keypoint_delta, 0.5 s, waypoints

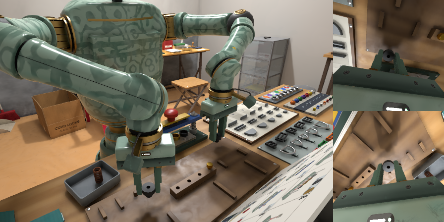R -48 341 340, -1 100 1, -99 -1 -11, 28. L 149 347 555, 0 100 0, -80 0 -60, 29. Base. Camera 1199, -1 43 90, 100 2 0

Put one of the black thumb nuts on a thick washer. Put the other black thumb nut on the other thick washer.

R490410551471500500529500496 L460410551526500512474500484 B500500500
